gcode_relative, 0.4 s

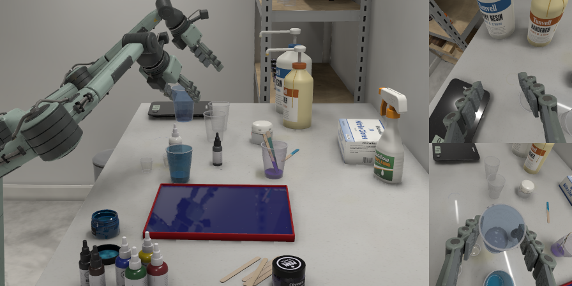R 569 229 200, 31 69 -65, 91 -41 0, 57. L 625 624 202, 53 40 -74, 57 -82 -3, 60. Camera 704 -1233 573, -4 95 -32, 100 4 -1

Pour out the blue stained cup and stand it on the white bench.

T1 G91 G1 X-53.4 Y99.7 Z-1.9 A0.2 B0.0 C6.0 S55.0
